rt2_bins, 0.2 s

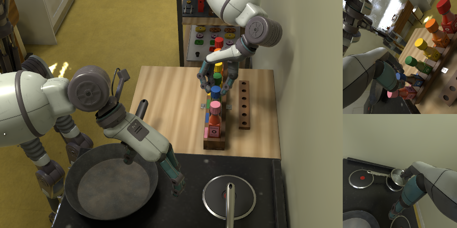R 805 -245 325, 0 0 -100, 100 0 0, 119, tips 21 -14 152, 30 130 154, 6 130 155. L 717 217 185, 3 -33 -94, 99 11 -1, 23, tips 21 -34 153, 34 -75 155, 8 -80 154. Base. Camera 1191 -673 1084, -42 56 -71, 83 55 -5

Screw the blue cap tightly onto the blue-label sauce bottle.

0 128 128 128 128 128 128 0 128 128 128 128 128 128 128 128 128 128 128 128 128 128 128 201 129 129 128 128 125 128 128 126 128 128 128 128
